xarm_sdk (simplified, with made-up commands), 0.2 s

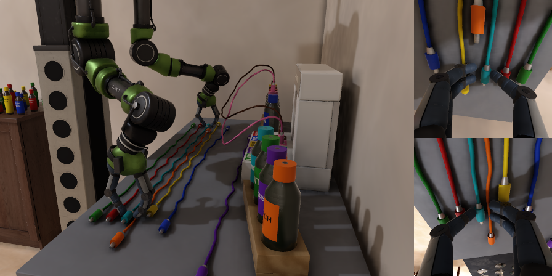R 223 -431 24, 5 -11 -99, 99 -9 7, 23, tips 0 -21 145, 12 19 147, -12 19 147. L 298 391 24, 8 10 -99, -99 10 -7, 23, tips 0 21 145, 12 -19 146, -12 -19 146. Base. Camera 483 -1061 396, -13 95 -29, 99 13 0
right.set_servo_cartesian([222.6, -431.5, 23.9, 176.2, 6.0, 84.3])
right.set_gripper_position(152)
right.move_thumb(0.0, -20.6, 145.5)
right.move_index(11.5, 19.1, 146.5)
right.move_middle(-11.5, 19.0, 146.6)
left.set_servo_cartesian([298.3, 391.0, 23.7, -176.1, 5.9, -95.1])
left.set_gripper_position(156)
left.move_thumb(0.0, 20.7, 145.4)
left.move_index(11.5, -19.5, 146.2)
left.move_middle(-11.5, -19.4, 146.3)
base.move(0.0, 0.0, 0.0)

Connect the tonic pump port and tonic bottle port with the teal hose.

right.set_servo_cartesian([222.9, -431.7, 15.7, 176.0, 6.0, 84.3])
right.set_gripper_position(148)
right.move_thumb(0.0, -20.5, 145.3)
right.move_index(11.5, 19.0, 146.5)
right.move_middle(-11.5, 19.5, 146.6)
left.set_servo_cartesian([298.1, 390.7, 16.7, -176.0, 5.9, -95.1])
left.set_gripper_position(153)
left.move_thumb(0.0, 20.3, 145.0)
left.move_index(11.5, -20.0, 146.2)
left.move_middle(-11.5, -19.8, 146.3)
